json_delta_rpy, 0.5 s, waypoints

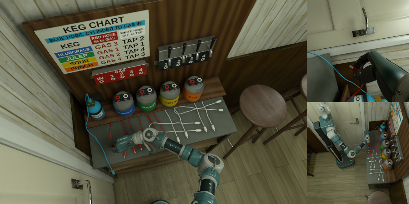R 555 -40 936, 59 49 -64, -30 87 39, 11, tips 17 35 123, 24 61 125, 6 60 124, -10 44 55, -22 42 51. Base. Camera 215 -93 2057, 37 -21 -91, -49 -87 0

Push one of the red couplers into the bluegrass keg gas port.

{"arm": {"position": {"x": -0.5, "y": -10.2, "z": 85.2}, "rotation": {"roll": -6.6, "pitch": -23.1, "yaw": 15.6}, "grip": 0.00, "thumb": {"thumb_x": 0.8, "thumb_y": 15.2, "thumb_z": -5.8}, "index": {"index_x": -1.1, "index_y": -7.5, "index_z": -2.3}, "middle": {"middle_x": -0.3, "middle_y": -7.1, "middle_z": -3.1}, "ring": {"ring_x": -0.2, "ring_y": -0.6, "ring_z": 0.1}, "little": {"little_x": 0.4, "little_y": 0.0, "little_z": 0.1}}, "base": {"forward": 0.1, "left": -0.2, "turn_left": 0.0}}
